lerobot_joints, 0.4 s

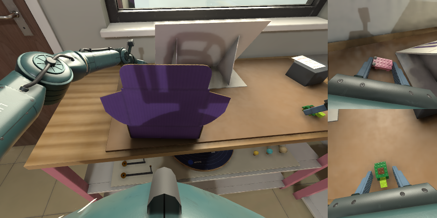R joints 92 82 -104 74 -72 54 -31, 494 -570 30, 45 13 -88, 28 -96 0, 56. L joints 89 5 -131 30 139 -23 165, 778 106 30, 67 -31 -67, -41 -91 1, 52. Torso joints 259. Base. Head 0 46. Camera 110 0 429, 70 0 -72, 0 -100 0
{"right_j1.pos": 92.0, "right_j2.pos": 81.9, "right_j3.pos": -103.9, "right_j4.pos": 73.6, "right_j5.pos": -71.9, "right_j6.pos": 54.1, "right_j7.pos": -31.1, "right_grip.pos": 51, "left_j1.pos": 89.4, "left_j2.pos": 5.4, "left_j3.pos": -130.9, "left_j4.pos": 29.7, "left_j5.pos": 139.3, "left_j6.pos": -23.4, "left_j7.pos": 164.7, "left_grip.pos": 48, "t1.pos": 259.4, "forward.pos": 0.0, "left.pos": 0.0, "turn_left.pos": 0.0, "pan.pos": 0.1, "tilt.pos": 45.7}

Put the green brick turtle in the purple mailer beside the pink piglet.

{"right_j1.pos": 91.5, "right_j2.pos": 81.6, "right_j3.pos": -104.1, "right_j4.pos": 73.4, "right_j5.pos": -71.8, "right_j6.pos": 53.4, "right_j7.pos": -30.8, "right_grip.pos": 51, "left_j1.pos": 89.4, "left_j2.pos": 5.3, "left_j3.pos": -130.7, "left_j4.pos": 29.4, "left_j5.pos": 139.2, "left_j6.pos": -23.6, "left_j7.pos": 164.7, "left_grip.pos": 34, "t1.pos": 259.3, "forward.pos": 0.1, "left.pos": 0.0, "turn_left.pos": 0.0, "pan.pos": 0.3, "tilt.pos": 45.6}
